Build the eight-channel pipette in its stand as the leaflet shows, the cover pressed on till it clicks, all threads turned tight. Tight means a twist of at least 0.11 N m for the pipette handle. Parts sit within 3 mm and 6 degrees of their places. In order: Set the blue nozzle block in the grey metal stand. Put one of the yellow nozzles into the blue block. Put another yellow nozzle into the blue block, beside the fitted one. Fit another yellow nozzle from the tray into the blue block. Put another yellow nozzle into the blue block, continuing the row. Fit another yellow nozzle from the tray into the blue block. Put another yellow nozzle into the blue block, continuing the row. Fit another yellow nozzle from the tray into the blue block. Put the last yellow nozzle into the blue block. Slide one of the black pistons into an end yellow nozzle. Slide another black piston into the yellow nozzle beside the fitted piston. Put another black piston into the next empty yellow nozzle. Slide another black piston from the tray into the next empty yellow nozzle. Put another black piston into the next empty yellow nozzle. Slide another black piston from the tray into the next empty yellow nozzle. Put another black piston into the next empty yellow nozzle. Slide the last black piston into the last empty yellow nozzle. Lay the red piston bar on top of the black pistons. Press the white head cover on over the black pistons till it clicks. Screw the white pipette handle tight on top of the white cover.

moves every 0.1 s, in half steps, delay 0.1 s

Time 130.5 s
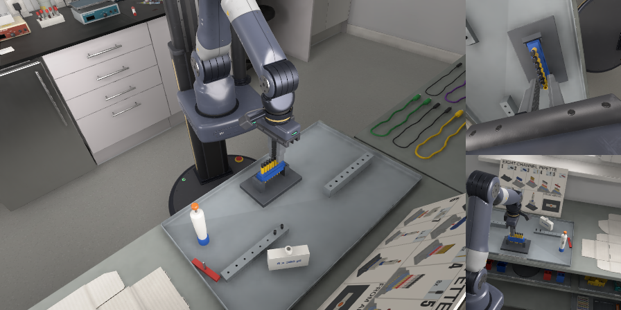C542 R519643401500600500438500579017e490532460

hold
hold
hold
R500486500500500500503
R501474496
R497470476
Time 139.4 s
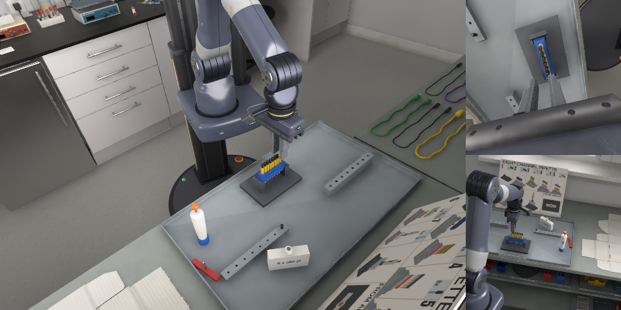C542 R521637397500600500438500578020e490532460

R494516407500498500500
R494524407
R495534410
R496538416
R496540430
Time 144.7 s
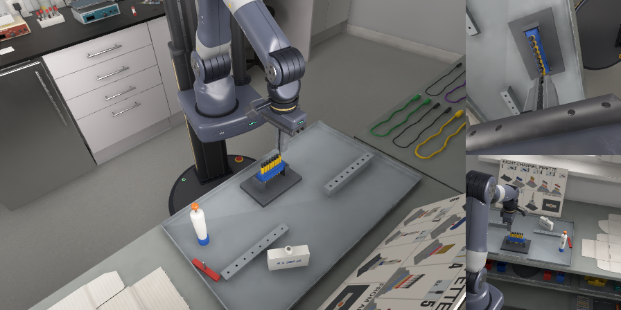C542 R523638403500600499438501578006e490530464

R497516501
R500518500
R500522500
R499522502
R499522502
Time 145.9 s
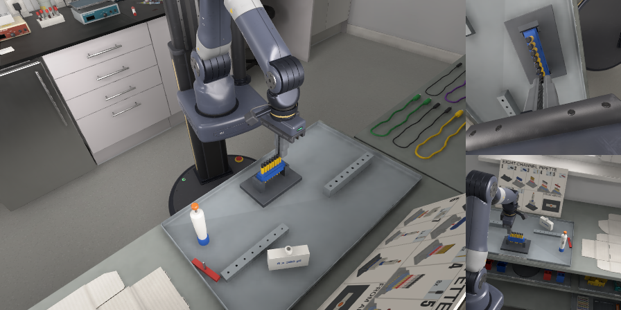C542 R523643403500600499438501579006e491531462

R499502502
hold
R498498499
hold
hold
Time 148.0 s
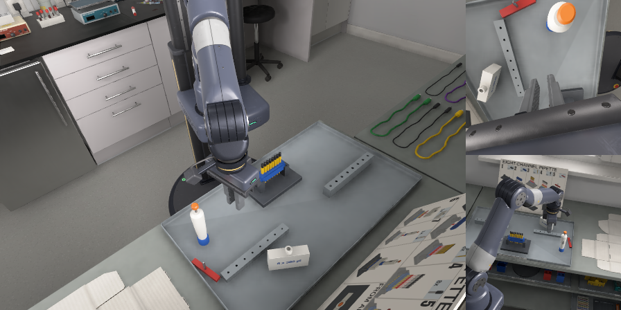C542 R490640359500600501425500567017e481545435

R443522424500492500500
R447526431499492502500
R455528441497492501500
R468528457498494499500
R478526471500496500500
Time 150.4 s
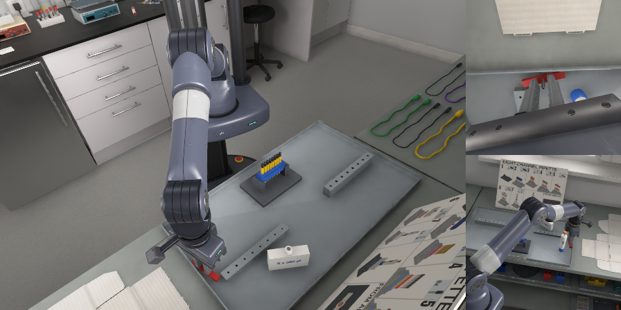C542 R472661335500600500419500559017e473570413

R499498502498500499483
hold
hold
hold
hold
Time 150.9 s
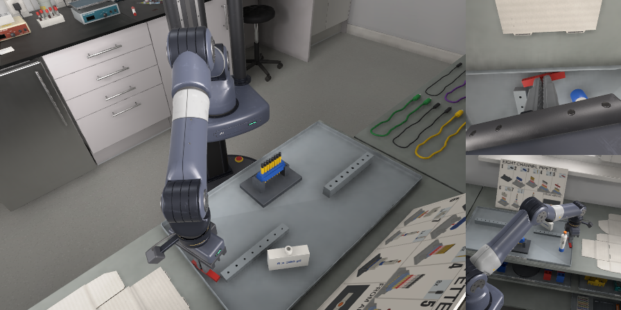C542 R472661335501600500419501559005e473570413

hold
R499482502
R499466502
R501444503
R502428504502504501500
R506410509502514501500
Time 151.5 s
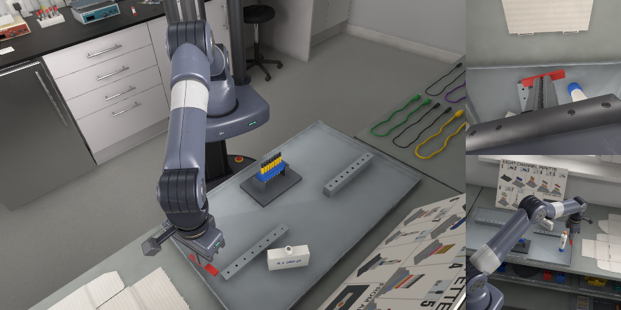C542 R472652335501600500420501559005e473567415

R509404515500526500500
R513408523500534500500
R519418529500536500500
R523432534500536500500
R526442541500538500500
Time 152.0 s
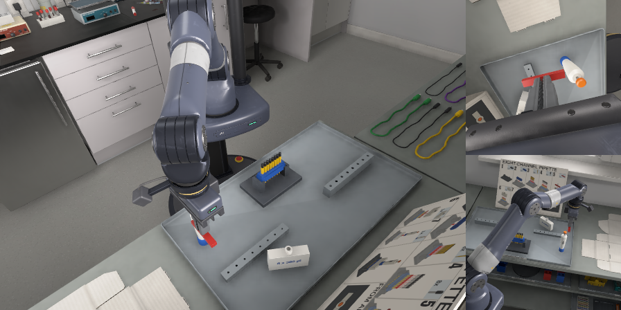C542 R476628340500600499439500579005e475556423

R528454545500538500500
R533460548500536500500
R535470552500536500500
R536478555500538500500
R536486558501538498500
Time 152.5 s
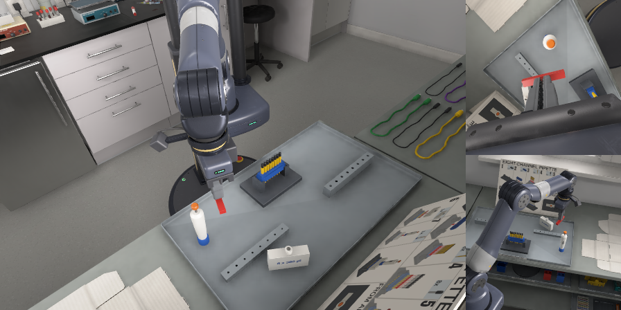C542 R485618353500600499471501596005e478545435

R538492559501536498500
R539498561502536501500
R539504561502538501500
R540510560500538500500
R540514560500536500500
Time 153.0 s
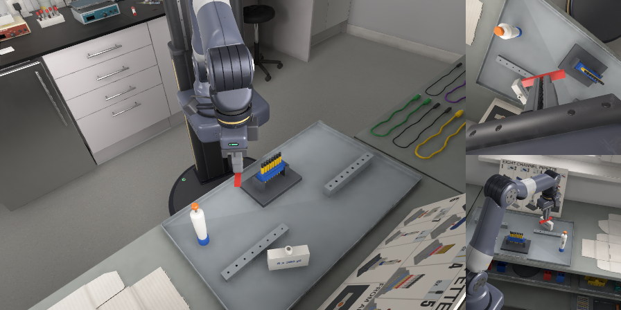C542 R496617369499600500506500600005e482536448

R538516559501536498500
R536520558501538498500
R536522555500538500500
R535524552500538500500
R531524547500536500500
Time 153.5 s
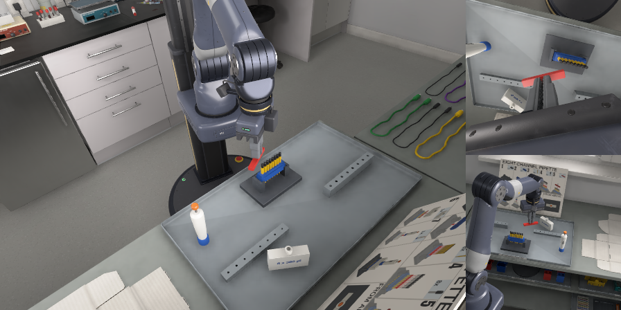C542 R507623384499600500541501591005e484531458

R528524545500536500500
R524524540500536500500
R523524534501538498500
R519522529499534497500
R515522524500528500500
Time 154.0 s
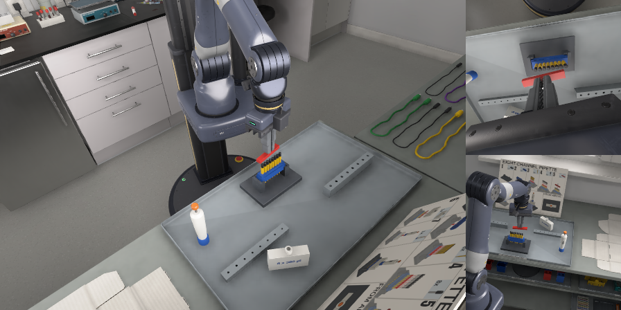C542 R514630395500600500570500572005e486530463

R509520515500516500500
R503516507
R499508504
R499502502
hold
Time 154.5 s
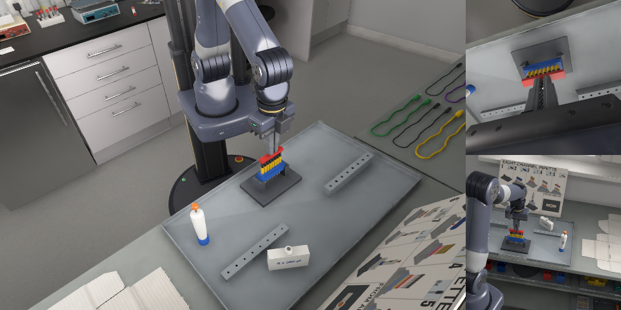C542 R516634398500600500576500565005e487530463

hold
hold
hold
R498500499
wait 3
R498502499
R498508499
R499510502
R499510502
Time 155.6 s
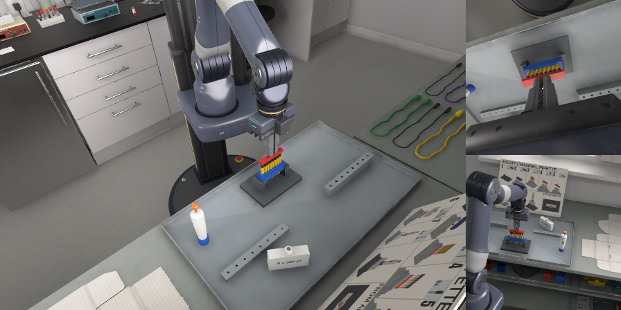C542 R516635397500600500576500565005e487530463

R499508502
R499506502
R499504502
R500504500
hold
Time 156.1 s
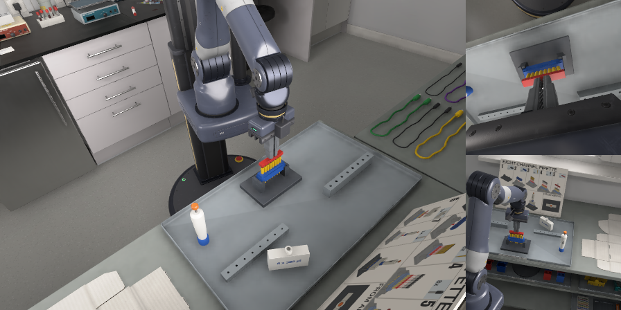C542 R516638398500600500576500565005e488531462

hold
R497500501
hold
hold
R499500502500500500512
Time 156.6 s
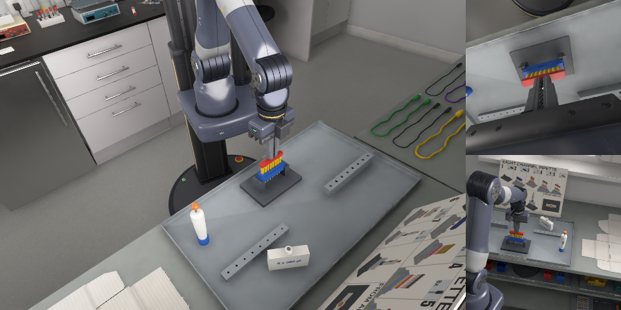C542 R516638398500600500576500565005e488531461

hold
hold
hold
hold
hold
R500486500
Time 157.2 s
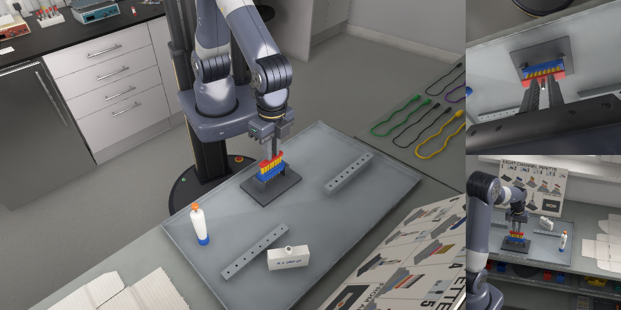C542 R516638398500600500576500565017e488531461

R498472499500498500524
R500464493500492500500
R499466483500484500500
R500476467500474500500
R501490448500468500500
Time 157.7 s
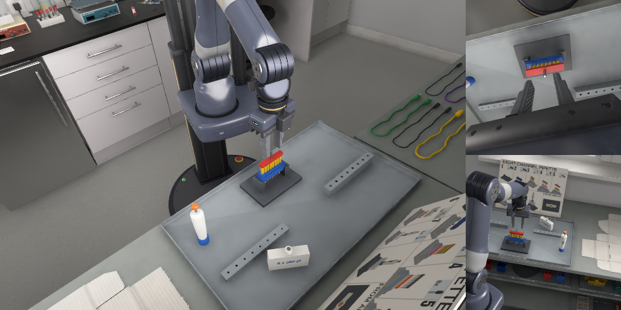C542 R516631395500600500570500571040e487530463

R503500430500464500500
R504504418500464500500
R505508410500464500500
R505512402500464500500
R504516400498466499500
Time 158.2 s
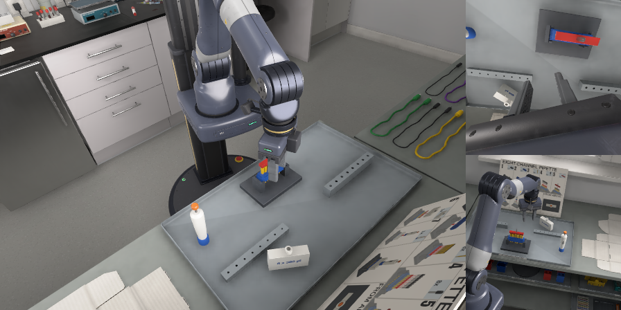C542 R517631373500600500542500591041e491537448

R504518400498466499500
R503520404500464500500
R505524410500464500500
R504528421497464501500
R504530433497466501500
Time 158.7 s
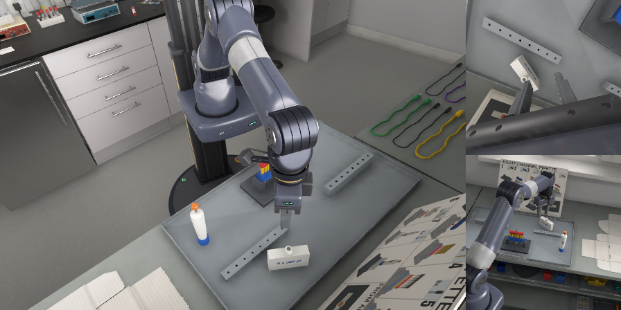C542 R518638347500600501509499600041e495556427

R501530451498474499500
R499532468498482499500
R501524484498490499500
R501516496
R500508500
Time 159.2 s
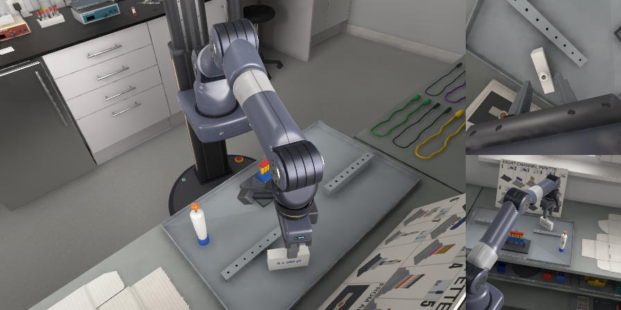C542 R519646337500600500490500600041e496570417

hold
R499498502
hold
hold
hold
R499522502
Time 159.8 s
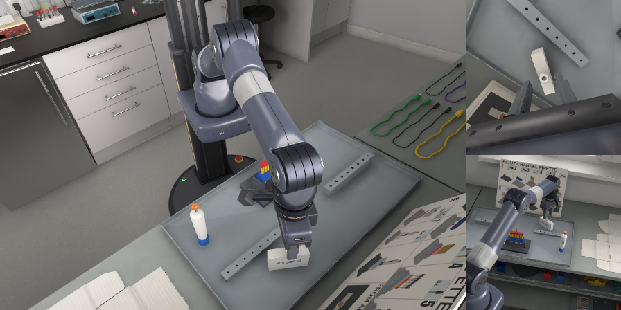C542 R519646337500600500491500600041e496570417

R498544503
R498548503
R499538502
R499526502
R501516503
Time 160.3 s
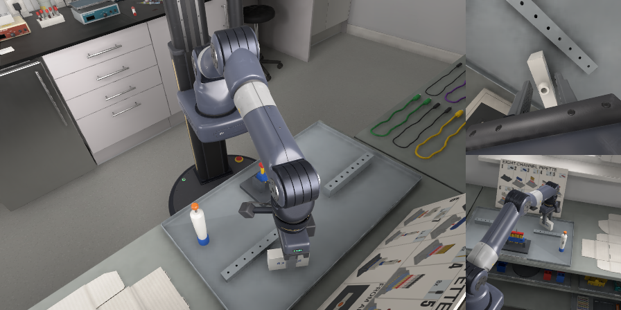C542 R519657337500600500491500600041e497573415

R499508502
hold
hold
R499498502500500500472
hold
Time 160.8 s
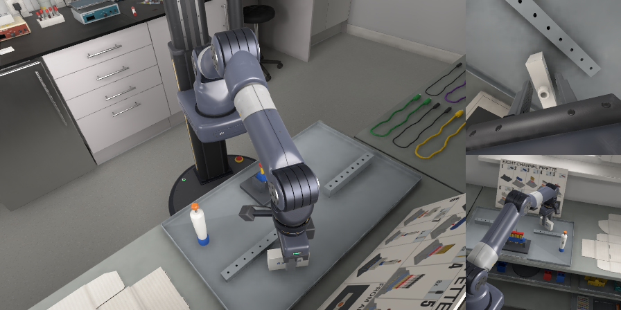C542 R519658337500600500491500600040e497574415

hold
hold
hold
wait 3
R499484502
R499466504500498500500
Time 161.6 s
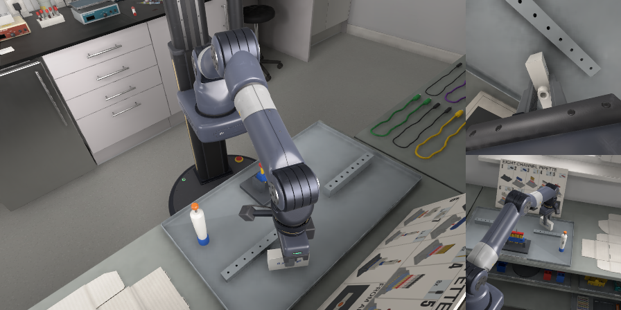C542 R519658337500600500491500600022e497574415

R500446514500492500500
R497434529500486500500
R496426553500480500500
R495426573500476500500
R495434588500476500500
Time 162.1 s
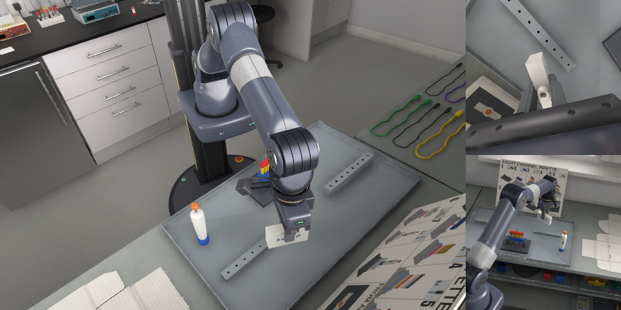C542 R518642345500600500478500598022e496562422

R492444595500478500500
R493452598502480501500
R493454601503480499500
R495460602501478498500
R494464604500478500500
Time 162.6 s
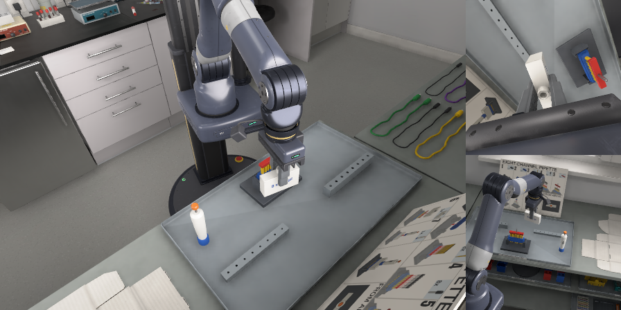C542 R517628372500600499459501591022e491540444

R493472598502478501500
R494480589502478501500
R494490570502478501500
R495496554500480500500
R496504531501488498500
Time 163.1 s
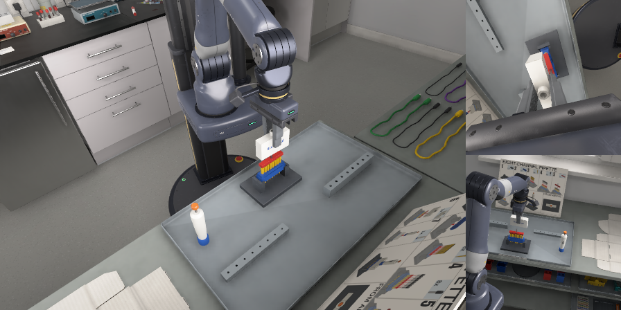C542 R516623395500600499440500580022e486529465

R498510513
hold
hold
hold
hold
R500510500
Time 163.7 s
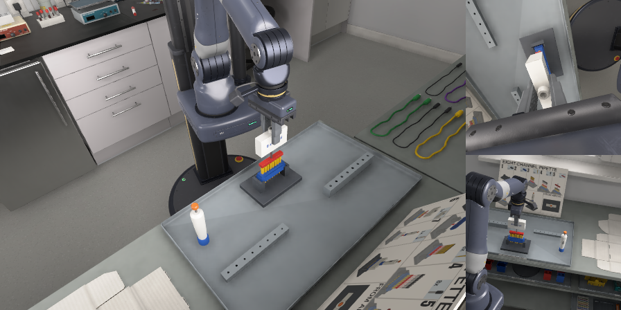C542 R516624398500600500438500578022e485528468

R500522500
R498530499
R498534499
R499534502
R499532502
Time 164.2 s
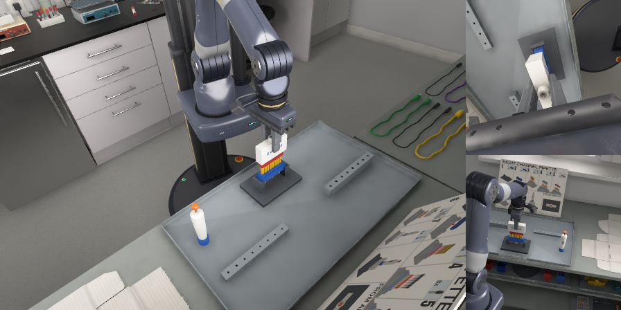C542 R516631398500600500438500578022e486529465

R499530502
R499528502
R499524502
R497522501
R497516501
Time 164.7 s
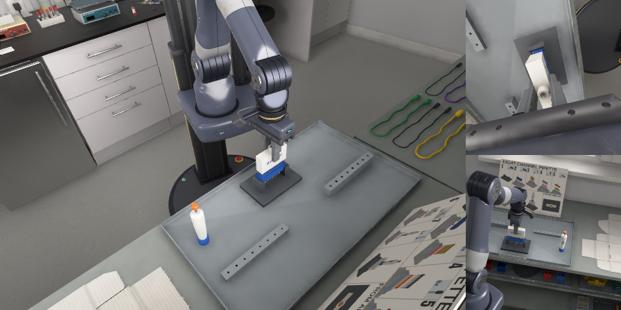C542 R516640398500600500438500578022e488531461

R500512500
R500510500
R499508502
R499506502
R500504500
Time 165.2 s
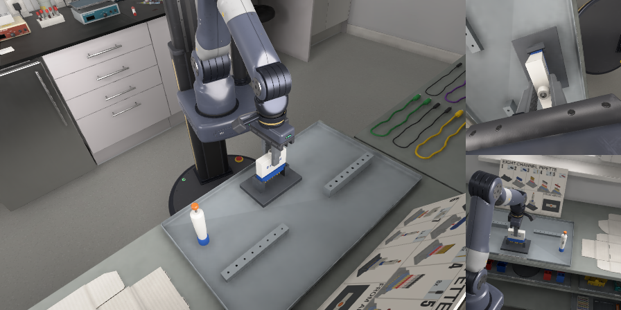C542 R516643398500600500438500578022e489532459

hold
hold
hold
R499506502
R499512502
R499518502
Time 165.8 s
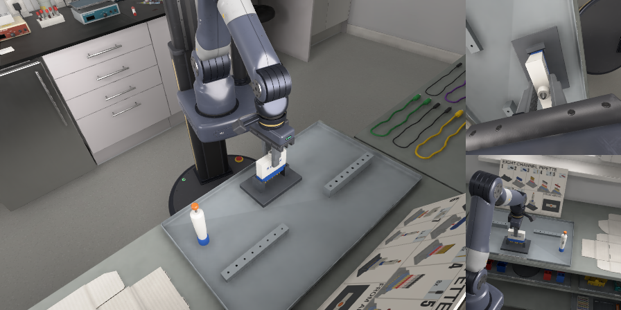C542 R516644398500600500438501578022e489532459

R499526502
R499530502
R499532502
R499534502
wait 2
R499522502
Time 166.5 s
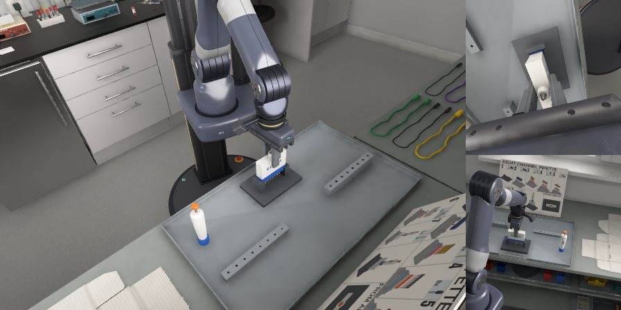C542 R516644398500600499438501578022e489532458

R499512502
R499506502
R499500502
R499496502
R499492502
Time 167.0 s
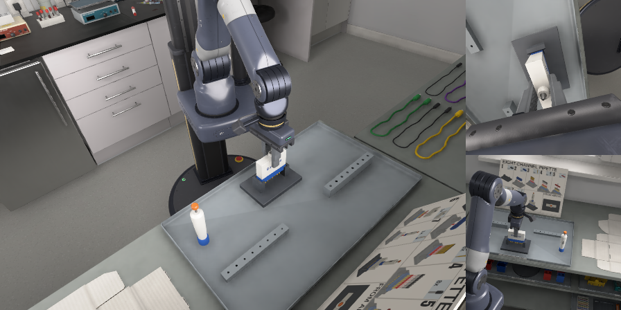C542 R516644398500600500438500578022e489532458

hold
hold
hold
R499502502
R499506502500500500515
hold
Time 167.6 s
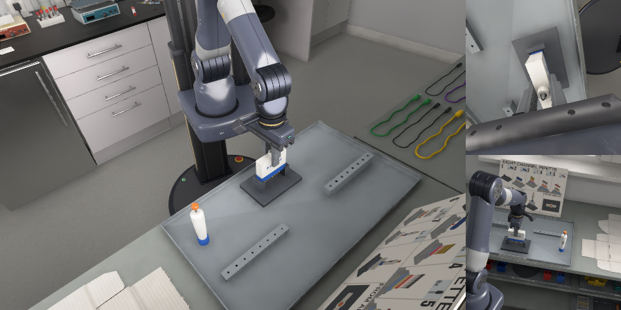C542 R516643398500600500438500578022e489532459

hold
hold
R500500500
hold
hold
hold
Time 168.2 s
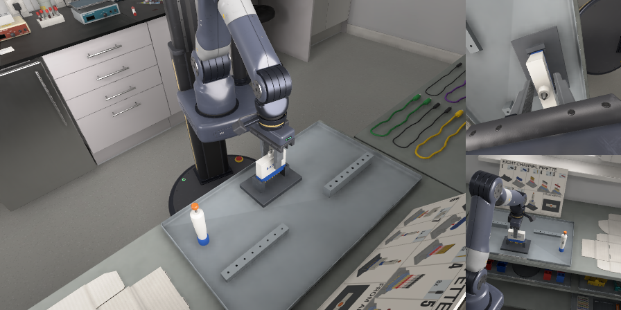C542 R516644398500600500438500578037e489532458

R499484502
R497468501500500500511
R498446499
R492432494500498500500
R468436472500492500500
R441450444500486500500
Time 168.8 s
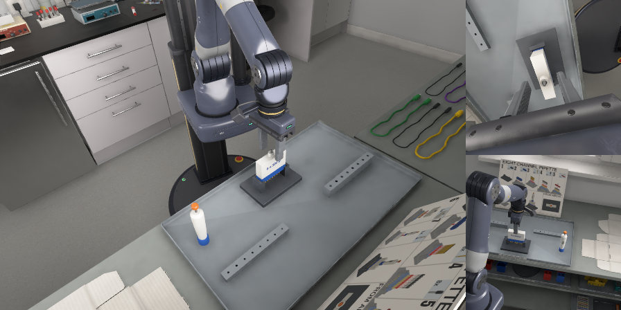C542 R515633397500600500437500578048e487530463

R425468429500486500500
R421480427500488500500
R421486427500490500500
R421488427500490500500
R420492425499490502500
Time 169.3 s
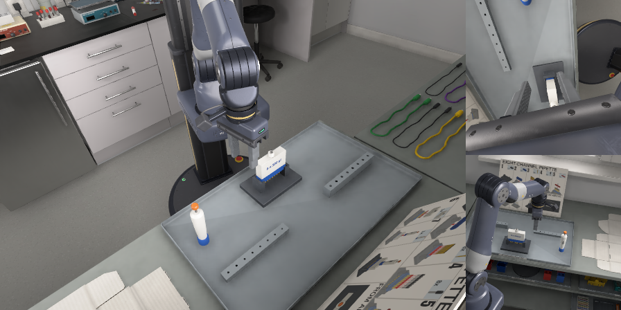C542 R496624379500600500429500570048e481532456

R420496425499490502500
R427498433500490500500
R433502439500490500500
R448506451499490502500
R461508465499492502500
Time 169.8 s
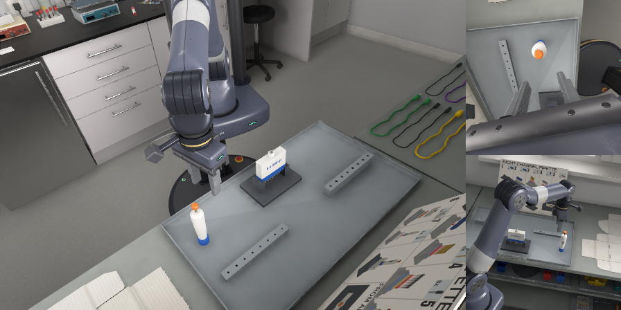C542 R475624360500600500422500563048e475540441

R477512480
R491514492
hold
hold
hold
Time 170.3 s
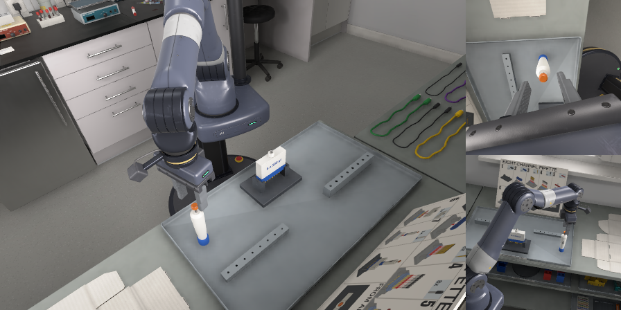C542 R470627354500600500420500560048e473544435

hold
hold
hold
R501498503
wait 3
R499522502
R499542502
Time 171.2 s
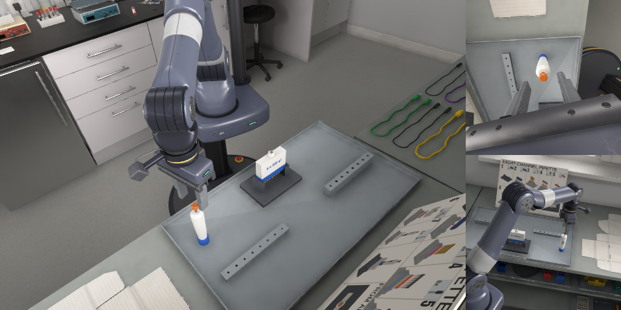C542 R470627354500600500420500560048e473544436

R497550501
R499548502
R500546500498498499500
R500538500
R499528502500500500500
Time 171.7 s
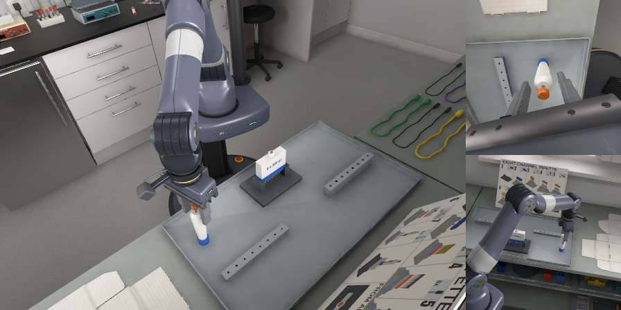C542 R470640354500600500419500559048e473547432

R501516503
R501508503
hold
hold
R499498502500500500479
hold
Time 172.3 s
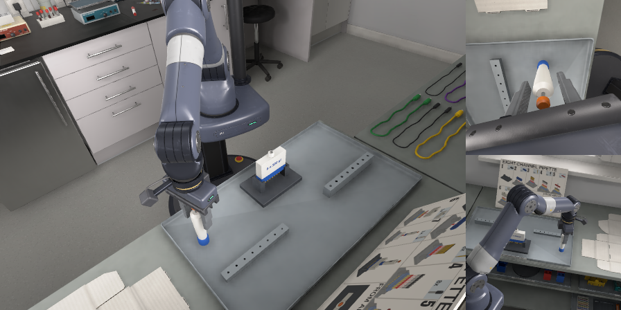C542 R470644354500600500420500559048e472549431

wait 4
R499498502500500500497
hold
hold
R502486501
R502470501
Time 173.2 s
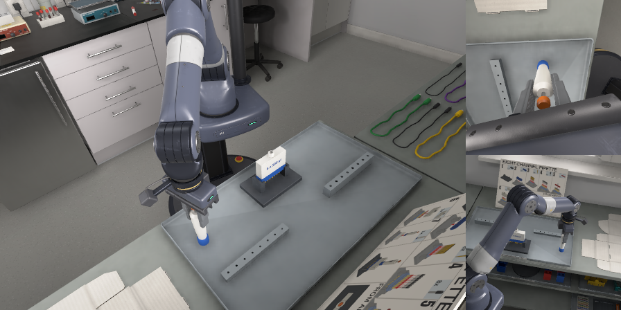C542 R470644354500600500420500559029e472549431

R502452504
R506438509
R524432525
R542432542
R555438555
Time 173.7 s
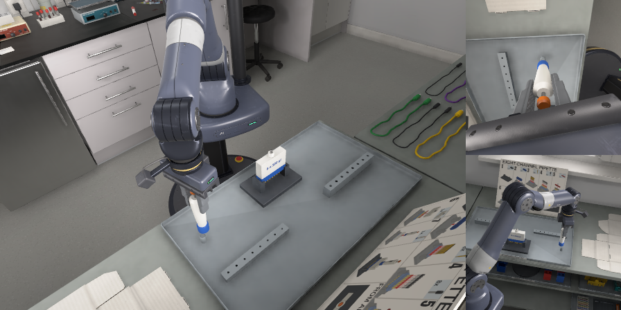C542 R472631357500600500420500559029e474544436

R562450562
R567458566
R567462566
R567466566
R566472567
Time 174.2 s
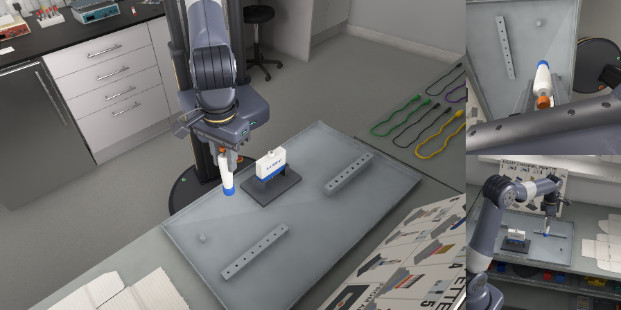C542 R490617373500600500420500559029e479533453

R567476568
R569478567
R561484560
R554490552
R542496542
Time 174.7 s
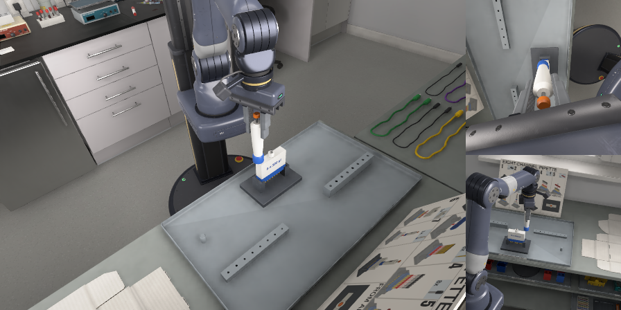C542 R508611391500600500420500559029e483528468

R531502533
R518508517
R507512507
hold
hold
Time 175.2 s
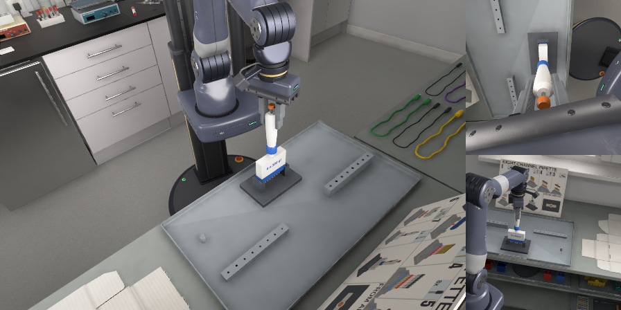C542 R516613398500600500420500559029e484527472

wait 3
R498500499
R497500498
hold
hold
R499498502
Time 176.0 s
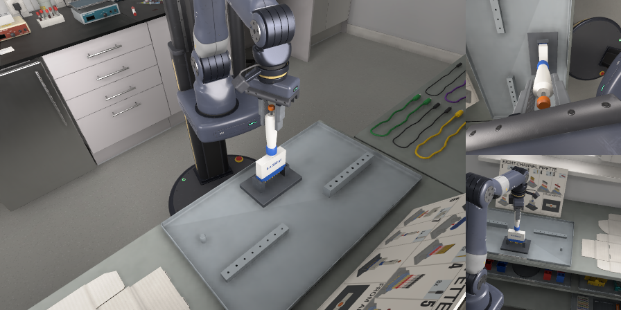C542 R516613398500600500420500559029e484527471

hold
R498502503
R498506506498492499500
R498504503498454499500
R497502501500414500500
R498500499502396501500
R497500501500408500500
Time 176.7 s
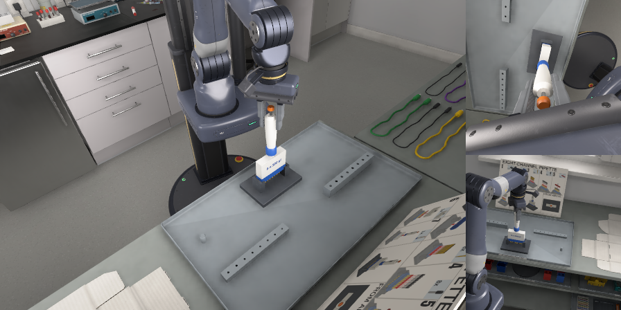C542 R515614398500600500404500529029e483527472

R499500502500484500500
R499500502500566500500
R500500500500602500500
R499500502500600500500
R499502502500562500500
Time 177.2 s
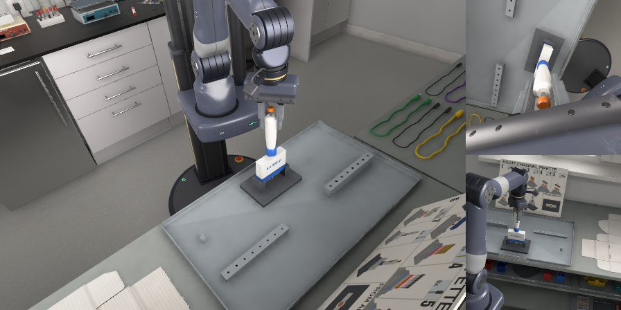C542 R515614398500600500407500536029e483527471

R499502502
R500502500
hold
hold
hold
